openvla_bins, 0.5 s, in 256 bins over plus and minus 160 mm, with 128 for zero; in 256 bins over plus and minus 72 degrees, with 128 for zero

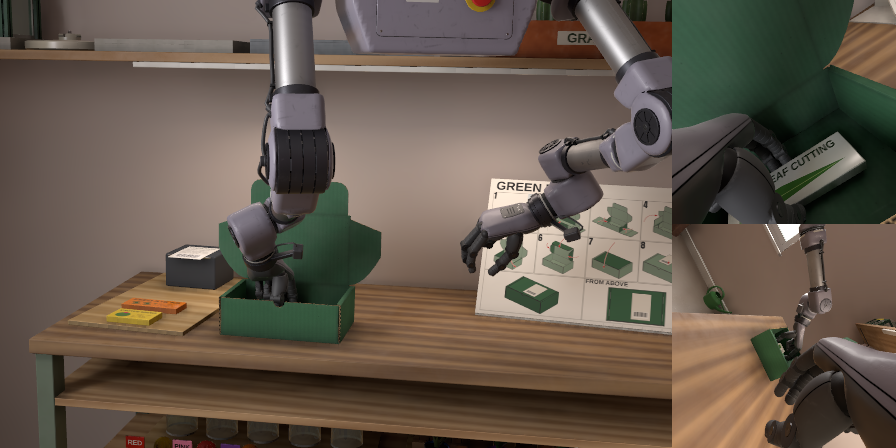R 274 80 1630, -31 80 51, -95 -23 -21, 26, tips 15 26 124, 22 67 125, 5 67 125, -11 40 66, -27 38 60. L -99 181 1678, 8 98 16, -20 17 -97, 41, tips 15 -19 125, 23 -75 125, 5 -75 125, -12 -43 55, -28 -40 51. Base. Camera 495, 2 -98 -18

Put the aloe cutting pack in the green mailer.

128 128 128 128 128 128 69 128 128 128 128 128 128 128 128 128 128 128 128 128 128 128 128 128 128 128 128 128 150 128 135 128 129 123 128 128 121 128 128 129 131 128 129 130 128 128 128
